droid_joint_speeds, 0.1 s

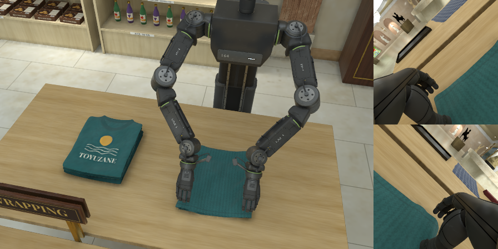R joints 72 20 -110 59 46 -38 72, 651 -126 862, 0 0 -100, 100 1 0, 52, tips 13 7 105, 18 72 105, 3 72 105, -11 72 102, -23 74 92. L joints 71 18 -108 60 43 -41 75, 645 105 861, 0 0 -100, -100 -1 0, 52, tips 12 -7 104, 18 -72 105, 3 -72 105, -10 -72 102, -23 -70 93. Torso joints 835. Base. Camera 1426 0 2055, -69 -12 -71, -19 98 1

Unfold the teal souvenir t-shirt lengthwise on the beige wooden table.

[-0.18, -0.15, -0.01, -0.33, -0.04, 0.17, -0.02, 0.36, 0.000, 0.000, 0.000, 0.000, 0.000, 0.000, 0.000, 0.000, 0.000, 0.000, 0.000, 0.000, 0.000, 0.000, 0.000, -0.15, -0.16, -0.01, -0.33, 0.00, 0.16, -0.04, 0.35, 0.000, 0.000, 0.000, 0.000, 0.000, 0.000, 0.000, 0.000, 0.000, 0.000, 0.000, 0.000, 0.000, 0.000, 0.000, -0.002, 0.000, 0.000, 0.00]
